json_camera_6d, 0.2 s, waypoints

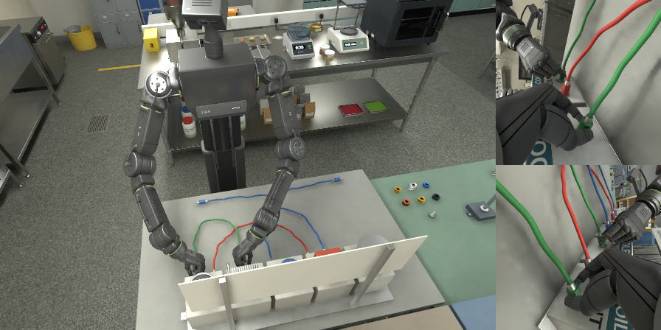R -182 400 1057, 6 97 22, 98 -10 17, 8, tips 13 24 104, 13 52 105, 6 38 53, -9 35 47, -18 35 43. L -15 373 1071, 12 97 23, 98 -14 10, 8, tips 15 -25 104, 13 -52 106, 6 -38 52, -9 -36 47, -18 -35 43. Base. Camera 1932, -3 -69 -72
{"right": {"position": [-0.182, 0.400, 1.057], "rotation": [-0.187, -0.202, 0.961, 0.980, -0.101, 0.170], "gripper": 0.008, "thumb": [0.013, 0.024, 0.104], "index": [0.013, 0.052, 0.105], "middle": [0.006, 0.038, 0.053], "ring": [-0.009, 0.035, 0.047], "little": [-0.018, 0.035, 0.043]}, "left": {"position": [-0.015, 0.373, 1.071], "rotation": [-0.132, -0.218, 0.967, 0.984, -0.144, 0.102], "gripper": 0.008, "thumb": [0.015, -0.025, 0.104], "index": [0.013, -0.052, 0.106], "middle": [0.006, -0.038, 0.052], "ring": [-0.009, -0.036, 0.047], "little": [-0.018, -0.035, 0.043]}, "base": [0.000, 0.000, 0.000]}

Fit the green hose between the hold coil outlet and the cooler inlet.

{"right": {"position": [-0.186, 0.388, 1.070], "rotation": [-0.186, -0.196, 0.963, 0.980, -0.101, 0.168], "gripper": 0.009, "thumb": [0.014, 0.023, 0.104], "index": [0.013, 0.054, 0.105], "middle": [0.006, 0.038, 0.053], "ring": [-0.009, 0.035, 0.047], "little": [-0.018, 0.035, 0.042]}, "left": {"position": [-0.018, 0.361, 1.086], "rotation": [-0.138, -0.199, 0.970, 0.983, -0.149, 0.109], "gripper": 0.009, "thumb": [0.016, -0.024, 0.104], "index": [0.013, -0.053, 0.106], "middle": [0.005, -0.038, 0.052], "ring": [-0.009, -0.036, 0.046], "little": [-0.018, -0.035, 0.043]}, "base": [0.000, 0.000, 0.000]}
